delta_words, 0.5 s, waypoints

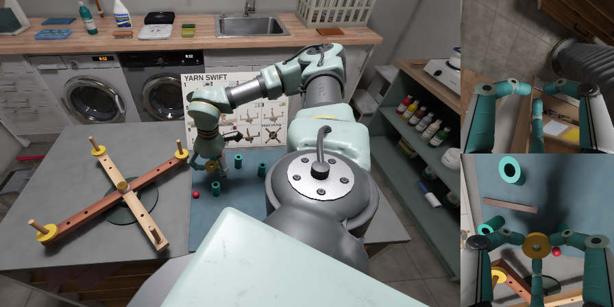R -60 562 460, 0 100 0, -26 0 -96, 42, tips 0 -30 133, 25 14 132, -24 14 132. L -467 341 -182, 0 100 0, 47 0 88, 22, tips 0 19 133, 17 -10 133, -16 -9 133. Base. Head -61 47. Camera 637, 0 73 68, 100 0 0

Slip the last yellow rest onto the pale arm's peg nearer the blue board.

R left 53 up 82 near 98 ccw 19 close 15t500501500i496499498m504498498 L left 1 open 1t500501500i500500500m500499500 B500500500
